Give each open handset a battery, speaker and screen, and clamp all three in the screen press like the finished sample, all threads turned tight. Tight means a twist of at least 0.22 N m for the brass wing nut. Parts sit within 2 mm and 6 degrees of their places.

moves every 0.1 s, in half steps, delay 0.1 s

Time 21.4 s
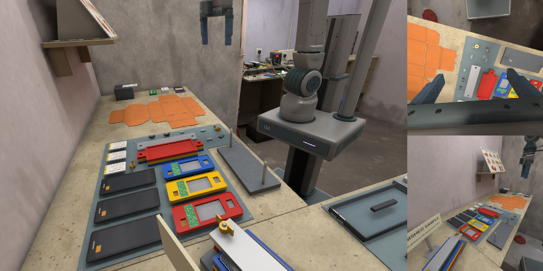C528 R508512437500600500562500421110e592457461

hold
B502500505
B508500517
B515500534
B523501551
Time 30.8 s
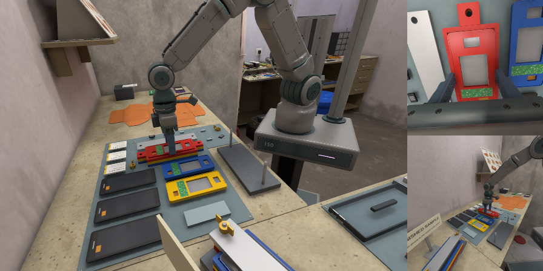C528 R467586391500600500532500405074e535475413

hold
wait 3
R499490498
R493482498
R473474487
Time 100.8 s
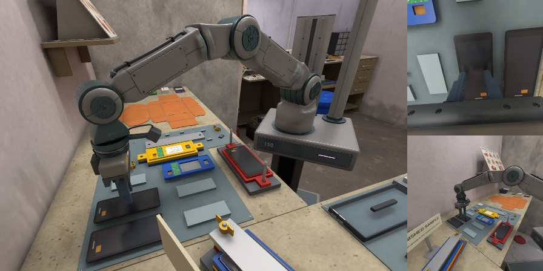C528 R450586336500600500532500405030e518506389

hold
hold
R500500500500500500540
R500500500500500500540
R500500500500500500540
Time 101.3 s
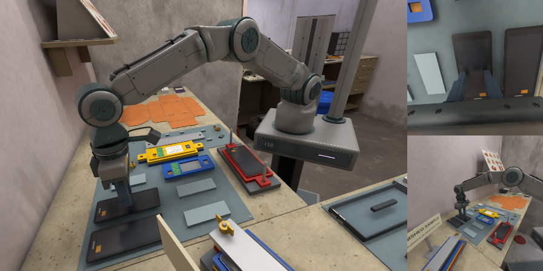C528 R450587336500600500532500405031e517507389

R500500500500500500516
hold
hold
R500506500
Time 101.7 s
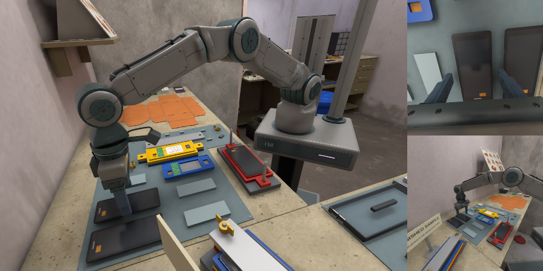C528 R450587336500600500532500405078e517507389

R500516500
R500522500
R500518500
R500510500
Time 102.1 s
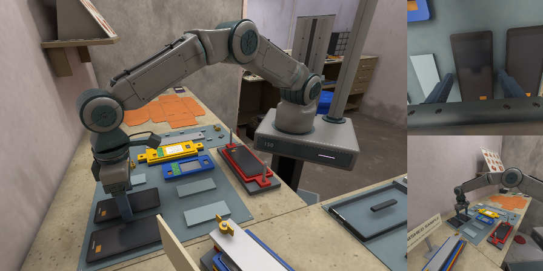C528 R450590336500600500532500405078e517508389

R500504500
hold
hold
R500500500500500500482
hold
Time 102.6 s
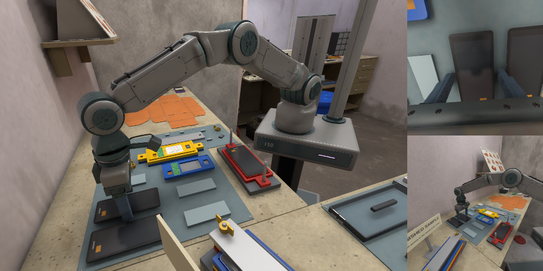C528 R450591336500600500532500405078e517509388

hold
hold
hold
R500500500500500500493
R500500500500500500504
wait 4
R502488503
R504476509
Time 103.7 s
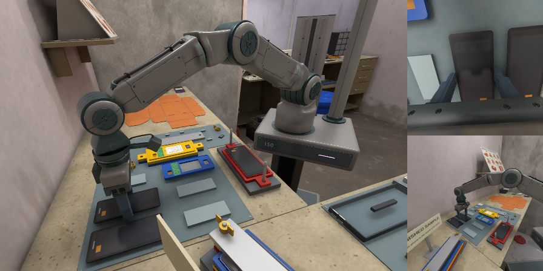C528 R450591336500600500532500405066e517509388

R512462536
R521460569
R531462606
R539470630
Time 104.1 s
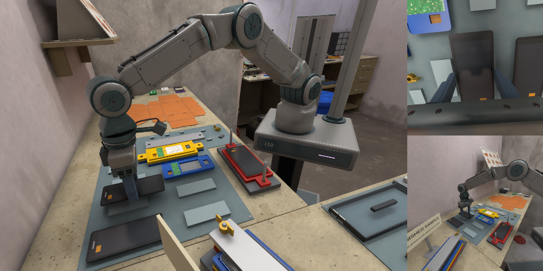C528 R453584345500600500532500405066e520500393

R544482644e539408590
R545490643e540424588
R543500632e536442573
R536506613e531458556
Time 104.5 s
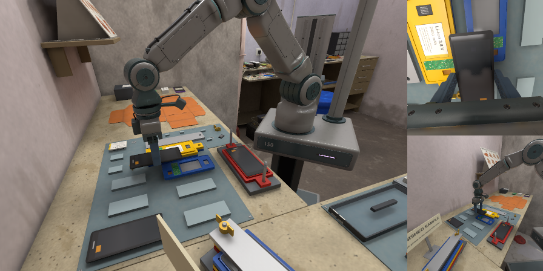C528 R461581373499600499532500405066e528481410

R528514589e521472539
R520518565
R513518538499498498500
R504514519
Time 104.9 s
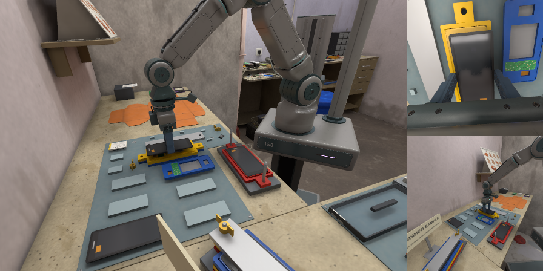C528 R467584390500600500532500405066e533475419

R500508507500500500500
R500504500
hold
hold
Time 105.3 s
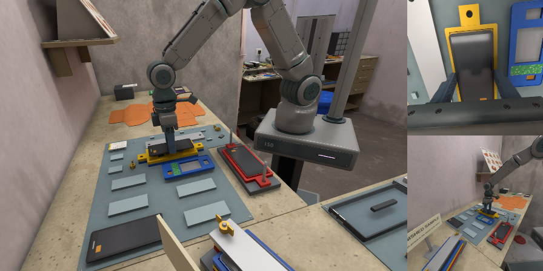C528 R467585391500600499532499405066e533475420

hold
R500504500
R500510500
R500512500
R500508500
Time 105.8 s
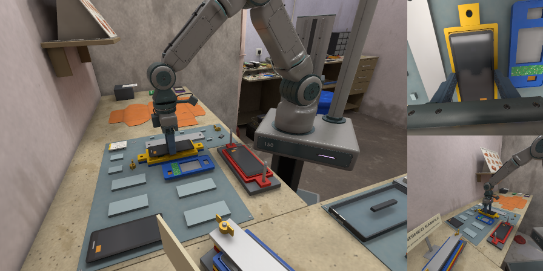C528 R467587391500600499532499405066e532475420

R501504502
hold
hold
hold
R500500500500500500531
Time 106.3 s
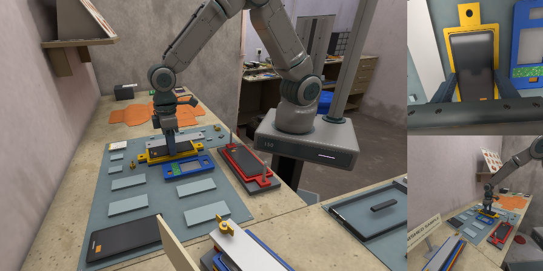C528 R467588391500600499532499405066e532475420

hold
hold
hold
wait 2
R500494500
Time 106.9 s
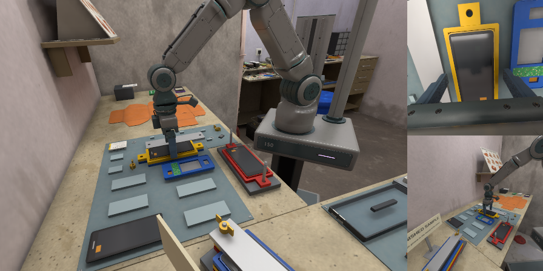C528 R467588391500600499532499405097e532476420

R500488500
R500488500
hold
hold
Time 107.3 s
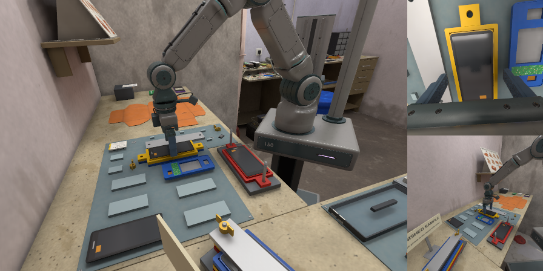C528 R467586391500600499532499405097e533475420

hold
R499500498500500500460
R499500498500500500460
R500500500500500500465
hold
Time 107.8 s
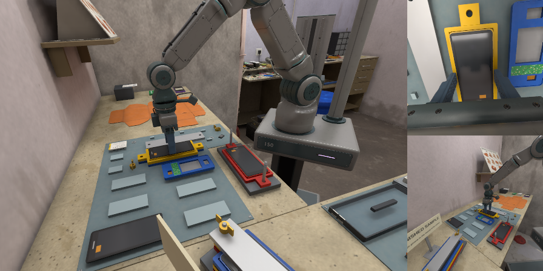C528 R467586391500600499532499405056e532475420

hold
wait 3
R500506500
R502510499
R502512499
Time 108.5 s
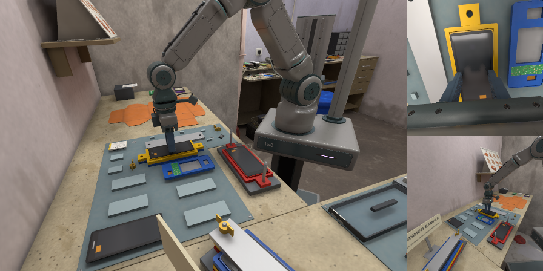C528 R467586391500600499532499405045e532475420

R500508500
R499504498
hold
R496504498
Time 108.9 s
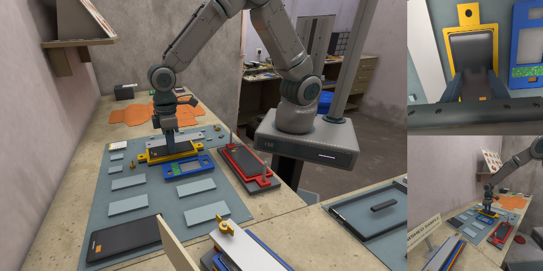C528 R467587391500600499532499405045e532476419

hold
hold
R499502498500502500500
R499498498
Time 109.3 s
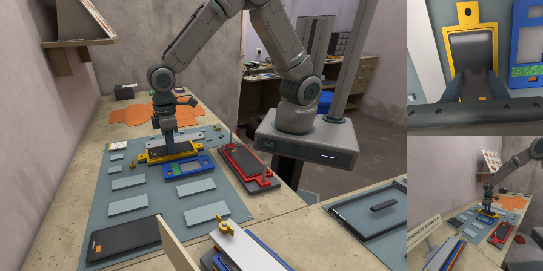C528 R467588391500600499532499405045e531476419

R500492500
R501488502
R504486505
hold
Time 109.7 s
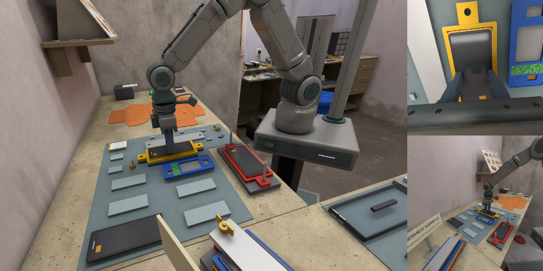C528 R467586391500600499531500405045e532475419

hold
hold
R500500500500498500540
R500500500500498500540
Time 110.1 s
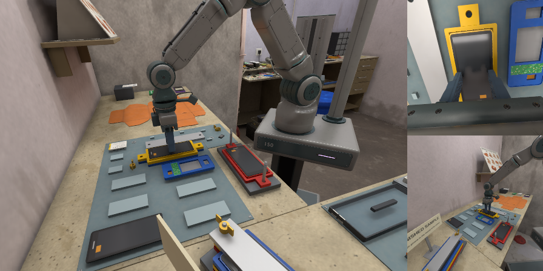C528 R467585391500600499531499405045e533475420

R500500500500500500540
R500500500500500500512
hold
R502508499
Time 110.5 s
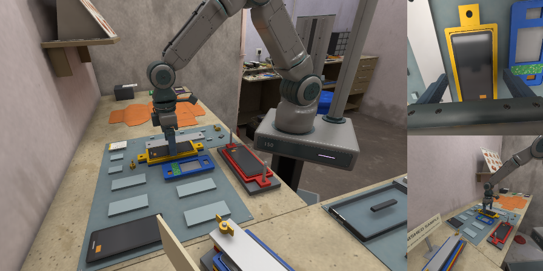C528 R467585391500600499532499405096e533475420

R502516499
R500520500
R500520500
R500516500
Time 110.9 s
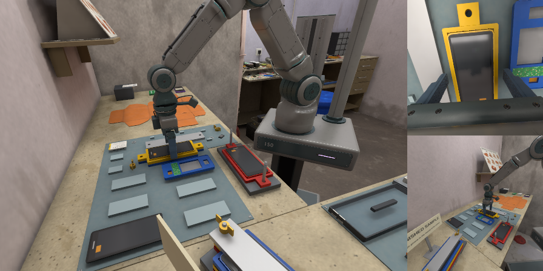C528 R467588391500600499532499405096e532476419

R500512500
hold
hold
R500500500
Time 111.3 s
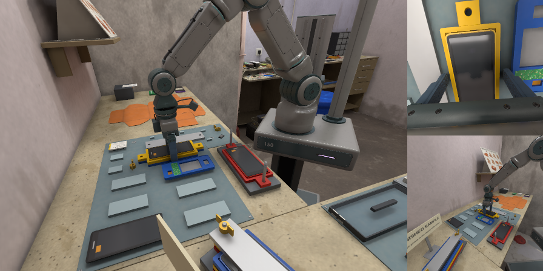C528 R467590391500600499532499405096e530477419

hold
hold
R500500500500500500468
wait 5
R502488499
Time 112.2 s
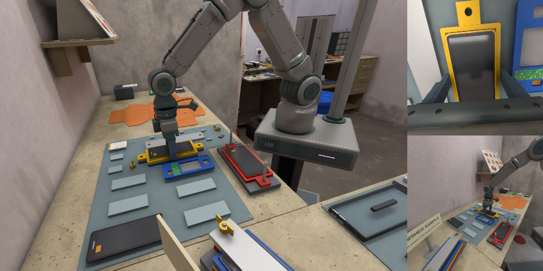C528 R467590391500600499532499405084e530477419

R506474498500504500500
R521452495500516500500
R543434488500532500500
R575428477500556500500
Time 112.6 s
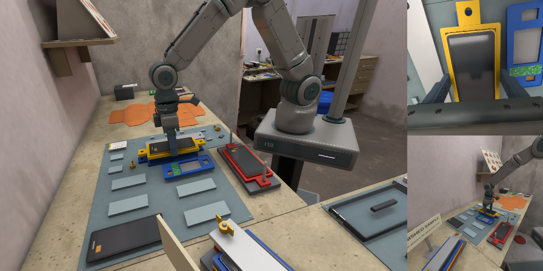C528 R470584391500600499525499403084e534474419

R601430468502576499500
R619444462502590499500
R625454460500596500500
R629466463500598500500
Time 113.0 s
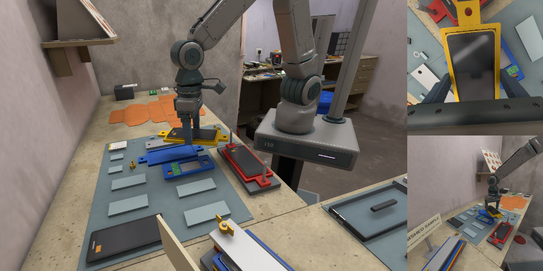C528 R490572384500600500472500404084e552465419

R627474464499598498500
R617486464499590498500
R602494467499580498500
R580504474502564499500
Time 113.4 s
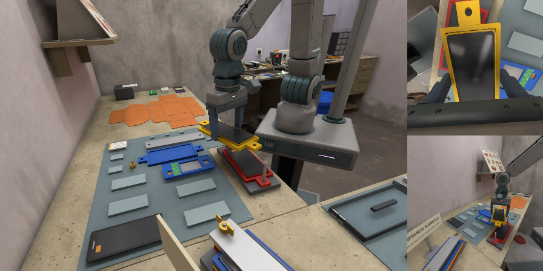C528 R515567376500600499419499441084e569459423

R559508482502548499500
R535512490500528500500
R518510494500514500500
R506506498
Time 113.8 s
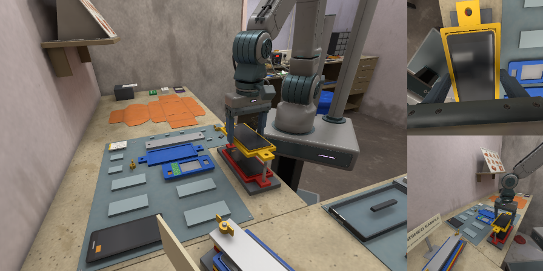C528 R526569373500600500406500467084e574458424

hold
hold
hold
R500508500
R500518500497500500500
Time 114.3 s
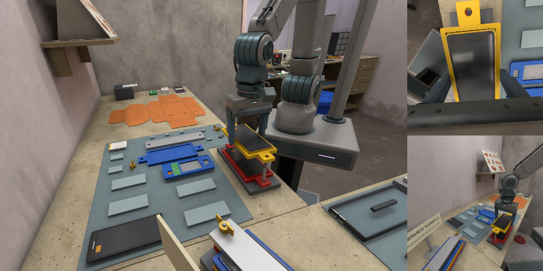C528 R526570373500600500405500468084e574458424

R500530500
R500536500
R500540500
R500540500
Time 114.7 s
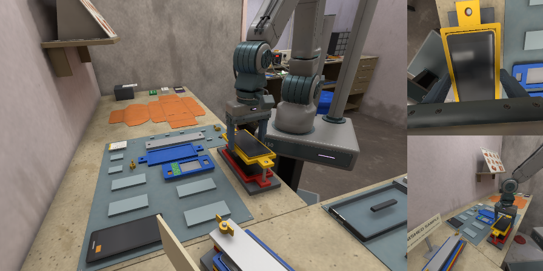C528 R526576373500600499405500468084e572459421

R500540500
R500538500
R500526500
R500512500
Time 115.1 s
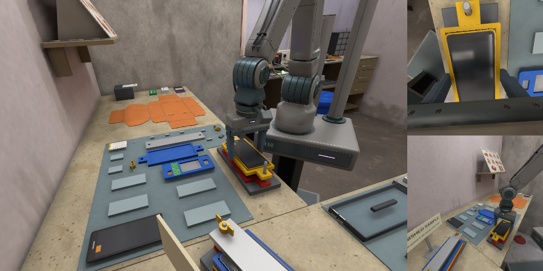C528 R526584373500600499405500468084e568461416

R500502500
hold
hold
R500500500500500500510
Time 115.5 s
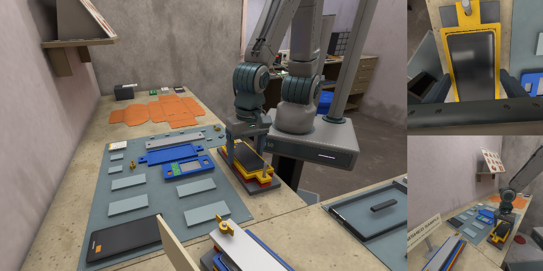C528 R526586373500600499405500468084e567461415

hold
hold
hold
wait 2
R500490500
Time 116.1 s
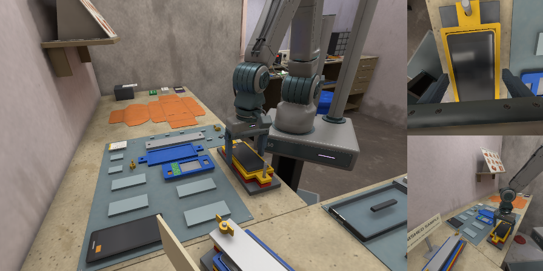C528 R526586373500600499405500468094e567461415

R496480501500496500500
R477470499500476500500
R456468498500454500500
R432472495500430500500
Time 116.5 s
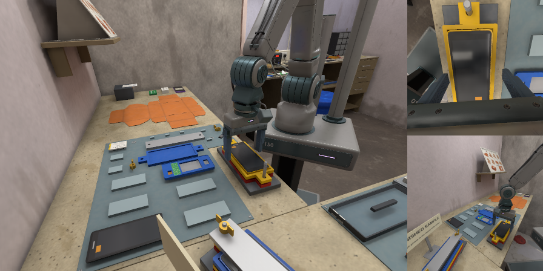C528 R523582373500600499409500458094e568461417

R419480495500414500500
R410488496500408500500e444516491
R409494495500406500500e438520493
R410500496500406500500e435524493
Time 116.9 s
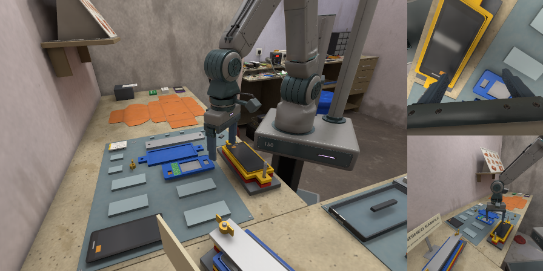C528 R507578372501600499447500415094e560462416

R414508494500406500500e434528491
R419514495501414502500
R429520495501426502500
R448526496498442501500
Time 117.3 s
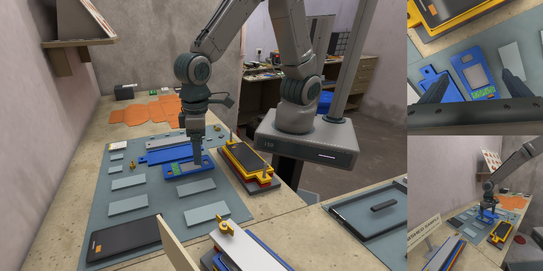C528 R490580371501600500507500400094e547468415

R463530497498458501500
R480526500500478500500
R492518499500490500500
R497508500
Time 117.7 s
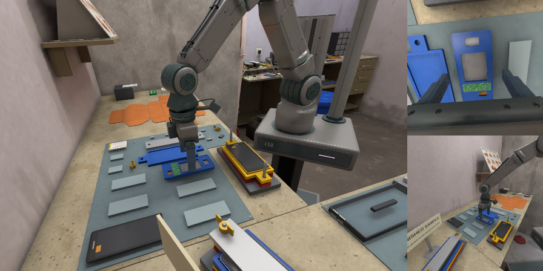C528 R483585370501600500532500405094e539473414

hold
hold
hold
R500506500500500500490
R500512500
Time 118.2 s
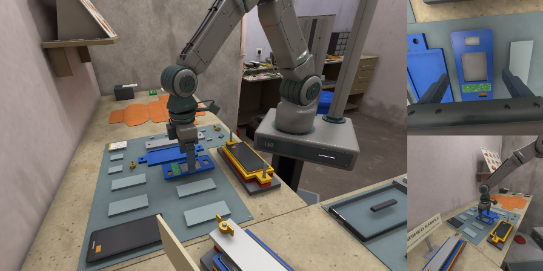C528 R483586370501600500532500405094e538473413

R503518500
R501516502
R500514500
R500512500
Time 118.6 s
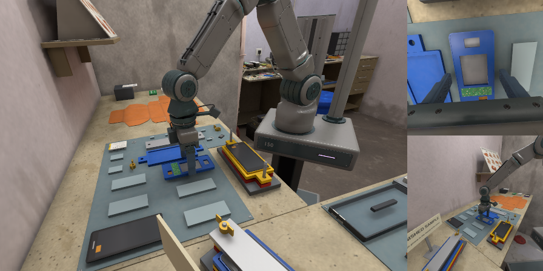C528 R483589370501600500532500405084e537474413

hold
hold
hold
R500500500500502500480
hold
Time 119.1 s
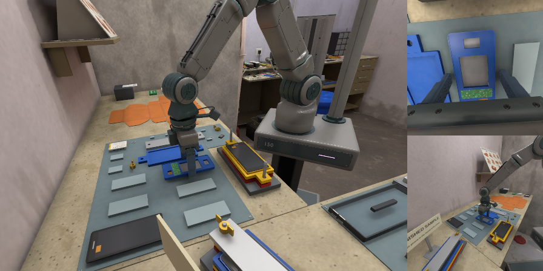C528 R483590370501600500532500405084e536475412

hold
hold
hold
R500500500500500500493
R500500500500500500504
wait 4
R497490502
R493478508
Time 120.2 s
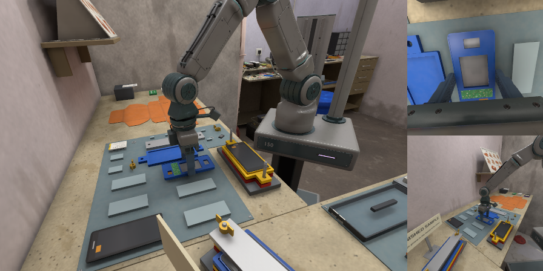C528 R483590370501600500532500405070e536475412

R477470529
R460472554
R443482574
R441494578
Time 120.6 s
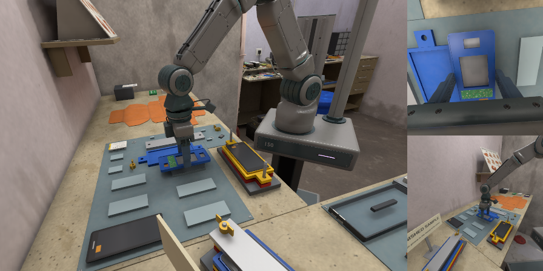C528 R479585376501600500532500405070e537473416

R448506568
R462514550
R479516528
R489514513
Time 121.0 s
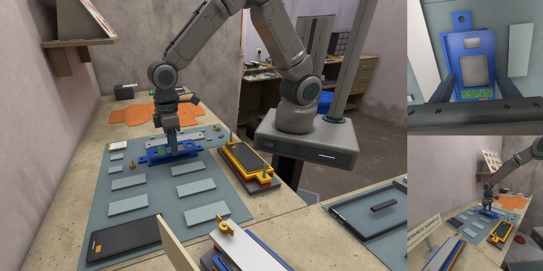C528 R469586389501600500532499405070e532475421

R496508505
hold
hold
hold
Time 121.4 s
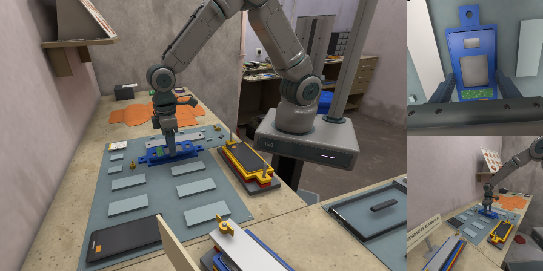C528 R467588391501600500532500405070e531476421

R500504500
R500508500
R500512500
R502512499
R502510499
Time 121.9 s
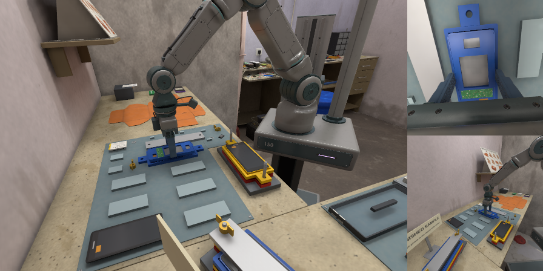C528 R467589391501600500532500405070e530476421

R500506500
R498504501
hold
R500500500
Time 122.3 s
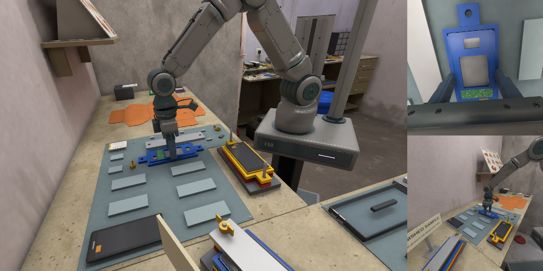C528 R467591391501600500532500405070e529477421

hold
hold
R500500500500500500510
R500500500500500500508
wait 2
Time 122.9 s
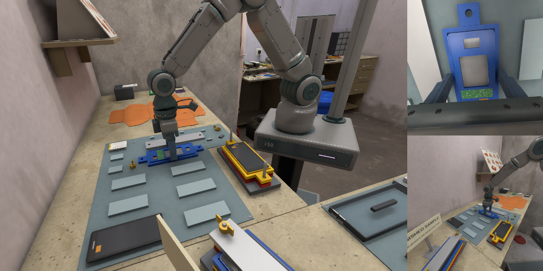C528 R467591391501600500532500405078e529477421

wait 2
R498490501
R494480502500506500500
R473470507501524502500
R448466513501546502500e488510501
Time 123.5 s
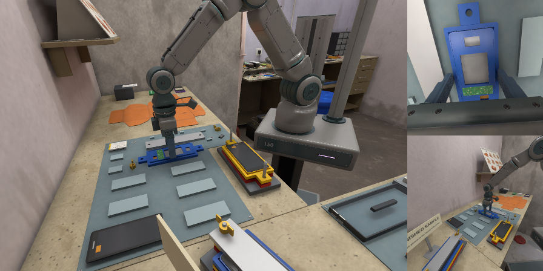C528 R466588392501600500529500404078e530477421

R421470521500568500500
R403476527500584500500
R396486527500590500500
R395492525500592500500
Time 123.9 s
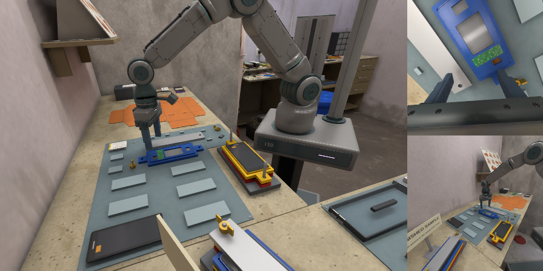C528 R450583396500600500480500402078e525481420

R394496528500592500500
R396502527501592502500
R405508523501584502500
R415512520500572503500
